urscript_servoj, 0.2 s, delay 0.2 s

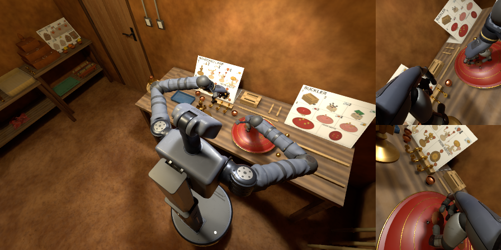R joints 73 39 -86 110 51 -60 44, 527 -63 126, 0 0 -100, 84 55 0, 19, tips 17 23 107, 17 69 108, 6 45 65, -10 42 57, -22 41 52. L joints 90 51 -71 121 74 -79 45, 490 130 313, 0 0 -100, -89 45 0, 29, tips 16 -17 107, 17 -77 108, 6 -44 74, -10 -40 66, -21 -39 60. Torso joints 670. Base. Camera -213 -275 1165, 41 44 -80, 60 -79 -12
servoj([1.2787, 0.6863, -1.4972, 1.9229, 0.8890, -1.0455, 0.7750]) # right
rq_move(206) # right
set_thumb([0.017, 0.023, 0.107]) # right
set_index([0.017, 0.069, 0.108]) # right
set_middle([0.006, 0.045, 0.065]) # right
set_ring([-0.010, 0.042, 0.057]) # right
set_little([-0.022, 0.041, 0.052]) # right
servoj([1.5791, 0.8819, -1.2459, 2.1185, 1.2980, -1.3843, 0.7790]) # left
rq_move(179) # left
set_thumb([0.016, -0.017, 0.107]) # left
set_index([0.017, -0.077, 0.108]) # left
set_middle([0.006, -0.044, 0.074]) # left
set_ring([-0.010, -0.040, 0.066]) # left
set_little([-0.021, -0.039, 0.060]) # left
set_torso([0.670])
set_base([0.000, 0.000, 0.0000])

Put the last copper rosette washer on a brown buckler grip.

servoj([1.2642, 0.6819, -1.5091, 1.9107, 0.8693, -1.0291, 0.7794]) # right
rq_move(246) # right
set_thumb([0.017, 0.026, 0.105]) # right
set_index([0.018, 0.065, 0.106]) # right
set_ring([-0.011, 0.042, 0.057]) # right
set_little([-0.021, 0.041, 0.052]) # right
servoj([1.5786, 0.8812, -1.2467, 2.1185, 1.2966, -1.3841, 0.7794]) # left
set_thumb([0.016, -0.016, 0.107]) # left
set_base([0.000, 0.000, -0.0004])
